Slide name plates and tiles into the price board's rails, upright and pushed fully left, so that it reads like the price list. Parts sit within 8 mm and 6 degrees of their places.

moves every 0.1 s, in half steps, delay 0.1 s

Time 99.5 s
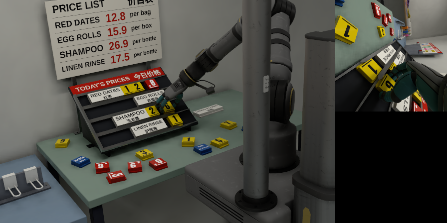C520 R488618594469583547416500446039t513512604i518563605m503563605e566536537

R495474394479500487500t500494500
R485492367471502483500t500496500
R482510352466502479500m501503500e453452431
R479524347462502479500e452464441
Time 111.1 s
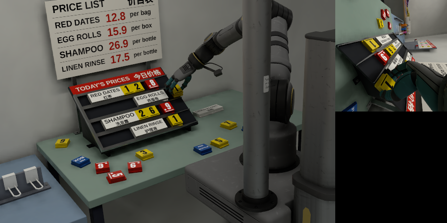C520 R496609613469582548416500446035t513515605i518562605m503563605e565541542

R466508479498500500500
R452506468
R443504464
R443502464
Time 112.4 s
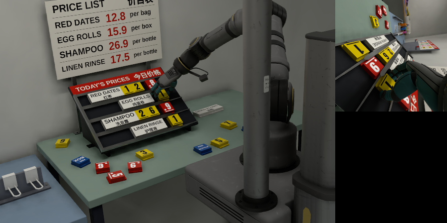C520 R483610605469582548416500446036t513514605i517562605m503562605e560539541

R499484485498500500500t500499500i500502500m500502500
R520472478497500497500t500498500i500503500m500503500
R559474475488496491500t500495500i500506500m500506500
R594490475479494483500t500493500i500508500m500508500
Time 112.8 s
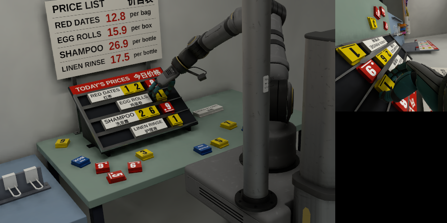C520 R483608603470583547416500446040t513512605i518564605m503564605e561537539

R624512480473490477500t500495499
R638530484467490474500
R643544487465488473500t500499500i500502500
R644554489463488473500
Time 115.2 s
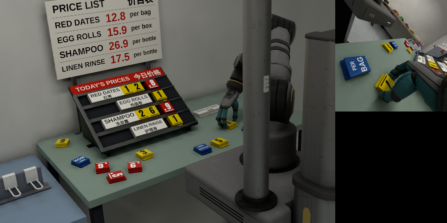C520 R541636594500600499426500433038t513512605i518563605m503563605e570551547

Rt500504500i500499500m500499500
R498490500t500511498i500495499m500499499
R496470499501500502500t501518497i500491498m500497499
R477448494512504509500t501516497m500496498
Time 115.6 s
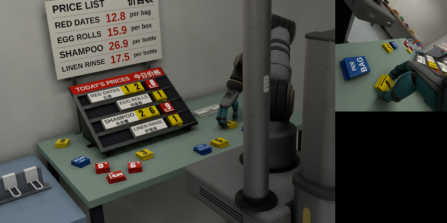C520 R541636594500600499426500433036t513513605i518562605m503562605e570551547

R446432487528510519500t501516497i499489498m500493498
R410428480544514531500e506408423
R382436476556518542500
R376458476557518545500
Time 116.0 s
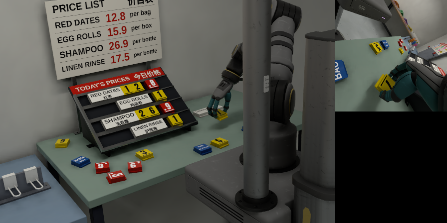C520 R533626593491599513423501437035t513514604i518561605m503562605e571541540

R387484483552518541500
R415504494540514532500
R448516504
R473516508510502509500
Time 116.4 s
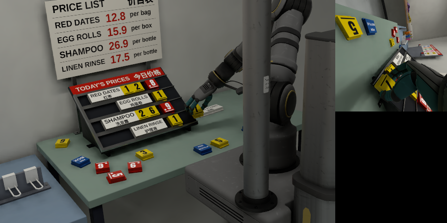C520 R512621591471584546416500446035t513514604i517561605m503562605e574533530

R488510505503500503500
hold
hold
hold
R492512506
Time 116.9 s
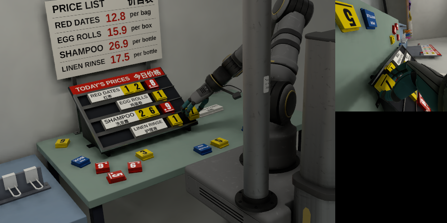C520 R509623592469582548416500446035t513514604i517561605m503562605e576535532

R485522511
R480524506
R476516496
R467508482e502508507
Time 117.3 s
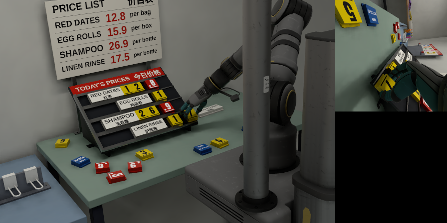C520 R507626593469582548416500446035t513514604i517561605m503562605e576538535

R455506473498500500500e499504506
R446506467
R444504466
R460502476500500500500
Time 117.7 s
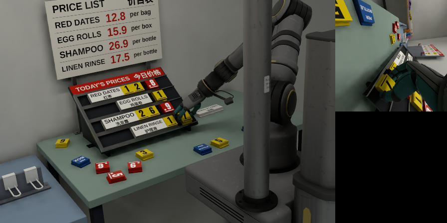C520 R501627589469582548416500446035t513513604i517560605m503561605e575538535

hold
R490502498
R496502501
hold
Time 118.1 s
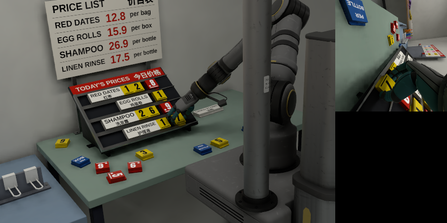C520 R497627586469582548416500446035t513513604i517560605m503561605e574538536

hold
R492502498t500509499i500495499m500498500
R487502495t500501500i500499500m500499500
R483500492t500499500i500501500m500501500
R487496493t500499500i500502500m500502500
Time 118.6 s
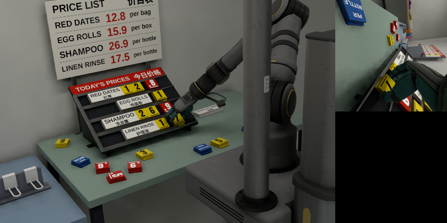C520 R495627585469582548416500446037t513511604i517561605m503561605e574538536

R497484487t500499500i500503500m500503500
R511470478497500497500t500498500i500503500m500503500
R538464462488498491500t500493500i500510500m500509500
R564468447476496482500t500495500m500509500
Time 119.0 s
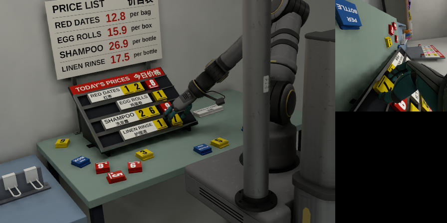C520 R495624582470583547416500446042t513510605i517564605m503564605e574536534

R587484437465494475500t500497500
R601498432458492469500
R607512431455492466500
R607524433453492466500
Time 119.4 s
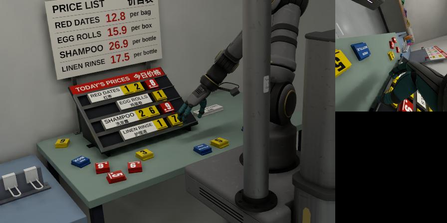C520 R510621571481594529418501443054t513506605i517572605m503572605e570527524

R595536438456492469500
R578546449461492474500
R554548466473494483500
R529542480484496490500
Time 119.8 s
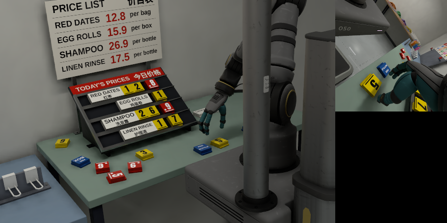C520 R526628560497600505421500439054t513506605i517572605m503572605e569527523

R512528493
hold
hold
R500500500
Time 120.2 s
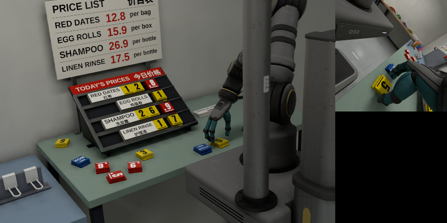C520 R529632558499600500421500438054t513506605i517572605m503572605e570529527

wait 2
R500512500t500506500i500495500m500495500
R500524498500500498500
R500526500
R500518500t500505500i500495500m500495500
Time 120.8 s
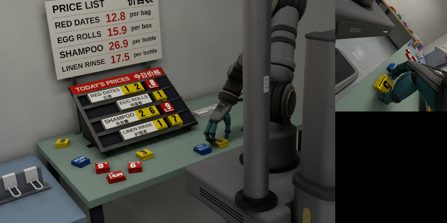C520 R529635558500600500421500438046t513510605i517568605m503568605e571530528

Rt500504500i500495500m500495500
Rt500504500i500495500
Rt500504500i500495500m500495500
Rt500501500i500499500m501500500
Rt500506499i500496499m500499500
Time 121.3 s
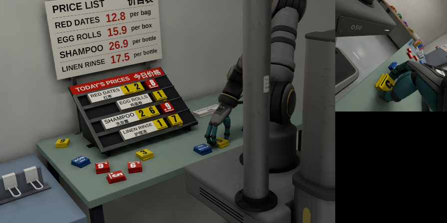C520 R529636558500600500421500438037t513513605i517563606m503563605e571531530

Rt501513498i500493499m500498499
R500488502t501516497i500491498m500496499
R497466505502500500500m500495499
R486440523507502506500t501515497i500489498m500494499
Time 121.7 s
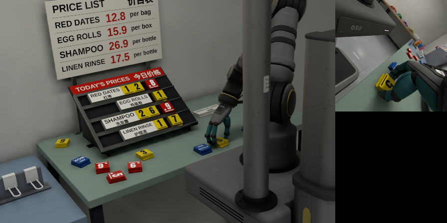C520 R529635558500600500421501438035t513515604i518563605m503564605e571531530

R469420552516504512500
R453412583525504516500
R437412606530506522500
R428416620535506525500
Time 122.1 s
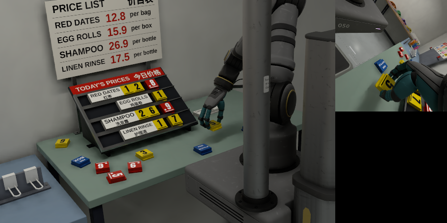C520 R523622568494599510420502440035t513515604i518562605m503563605e569527525

R422422627537506527500
R421430631539506528500
R418440635539508528500
R424456630535508527500
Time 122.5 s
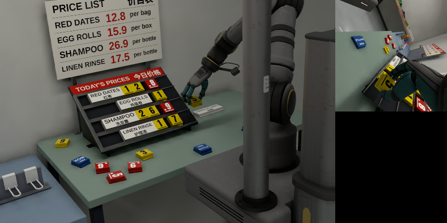C520 R511610587482594529418502443035t513515604i518562605m503563605e568529528

R431476615531506524500
R449496591522504518500
R468512558
R482518531507502504500
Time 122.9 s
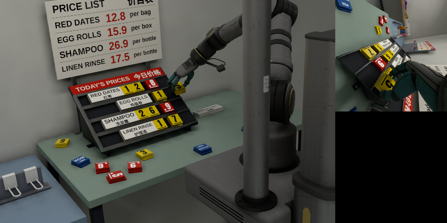C520 R499604608470584545416500445035t513515604i518562605m503563605e567537538

R493514513
hold
hold
R500500500
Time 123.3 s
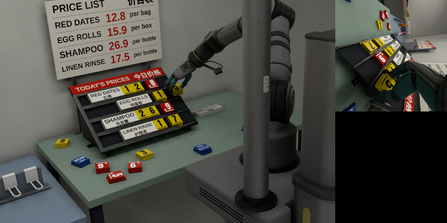C520 R497607612469582548416500446035t513515604i518562605m503563605e566540541

hold
R498502501
R494510507500500502500
R489520512
R484522506
R479514495
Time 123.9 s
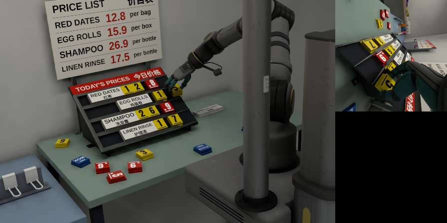C520 R496608613469582548416500446035t513515604i518562605m503563605e566541542

R470508480
R456506469499500498500
R447504465
R446502467
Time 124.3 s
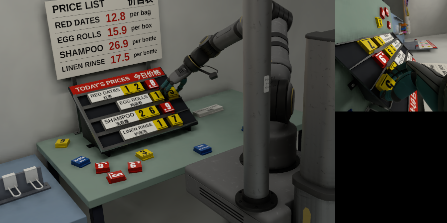C520 R491610610469582548416500446035t513515604i518562605m503563605e565541542

R460502478500500500500
R478502489
hold
hold
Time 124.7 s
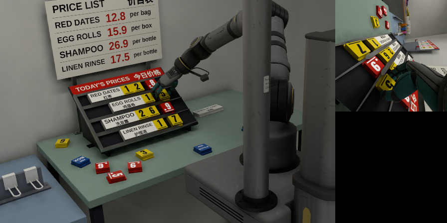C520 R485610606469582548416500446035t513514604i518562605m503562605e562540541

hold
R492500498t502513498i499492499
R487500495t501505500i500497500m500498500
R485500492t500499500i500501500m500501500
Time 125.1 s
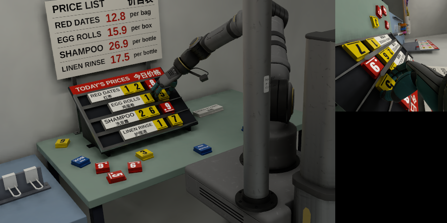C520 R484610605469582548416500446035t513514604i517562605m503562605e562540541

R488496489t499499500m500502500
R496482481498500500500t499499500i500502500m500503500
R502470466496502499500t500498500i500503500m500503500
R496468429488508499500t500495500i500506500m500505500
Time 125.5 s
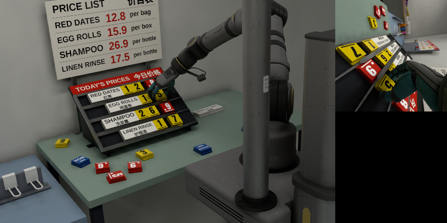C520 R482609603470583547416500446039t513512605i518564605m503565605e561539540

R484480393478512497500t500494500i500508500m500508500
R471500365469516493500i500507500
R464516351465520490500
R461530347464522489500
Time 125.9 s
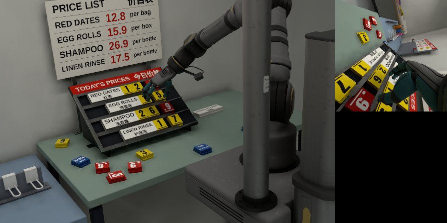C520 R480606588474587541413496452051t513507605i518571605m503571605e561530531

R459538346464524487500
R458546348464524487500
R458550350466524486500
R457556354466524486500
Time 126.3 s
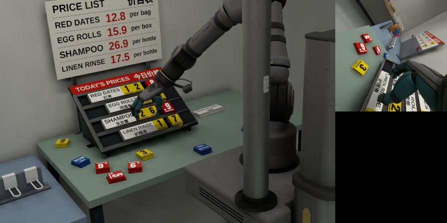C520 R473612560485596524406494466054t513506605i518573605m503573605e556524522

R458562358468522486500
R460566373472520487500
R466566391476518488500
R477560426484512490500
